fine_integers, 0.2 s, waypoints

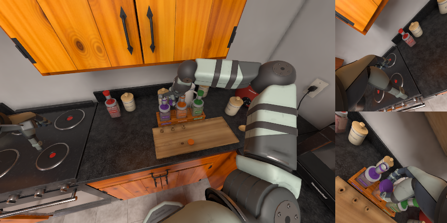R 539 -262 245, 1 0 -100, 96 -28 0, 33, tips 13 16 104, 20 62 105, 5 62 105, -8 36 47. L 472 231 351, 0 0 -100, -100 0 0, 81, tips 13 10 103, 18 -89 104, 3 -89 105, -11 -90 102. Base. Camera 126 -35 669, 62 -29 -73, -43 -90 0
53924,-26208,24513,25086,18872,80,3342,1262,1611,10416,2023,6186,10486,533,6239,10511,-828,3586,4703,47176,23053,35066,-22216,22209,43,8060,1260,1029,10332,1775,-8899,10427,337,-8949,10526,-1056,-9013,10209,0,0,0

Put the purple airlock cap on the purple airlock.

57048,-24446,25624,25585,18191,53,1868,1275,2522,10258,1961,5773,10413,532,5803,10396,-825,3517,4692,47148,23137,35045,-22222,22219,52,8060,1259,1028,10332,1776,-8899,10427,337,-8948,10526,-1057,-9013,10209,-13,5,1
